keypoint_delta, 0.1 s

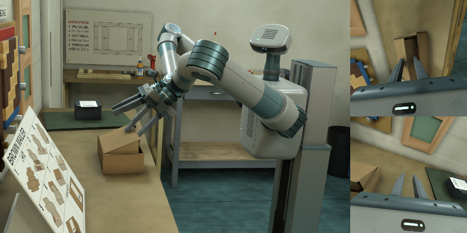R -214 415 1666, -87 46 -16, -25 -15 96, 30. L -128 446 1466, -66 73 -17, 71 68 19, 35. Base. Camera 551, 2 25 97, 100 -6 0

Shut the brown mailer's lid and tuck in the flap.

R440473527509539567520517563 L500494500543526511498508499 B500500500
